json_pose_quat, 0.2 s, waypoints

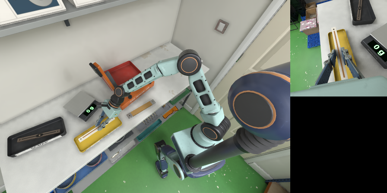R 283 569 97, -19 61 -77, 93 36 5, 21. Base. Camera -80 453 873, 52 -23 -82, -32 -94 6
{"arm": {"position": [0.283, 0.569, 0.097], "rotation": [0.267, -0.523, -0.781, -0.213], "gripper": 0.021}, "base": [0.000, 0.000, 0.000]}

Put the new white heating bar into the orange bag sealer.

{"arm": {"position": [0.267, 0.561, 0.125], "rotation": [0.269, -0.520, -0.783, -0.212], "gripper": 0.013}}
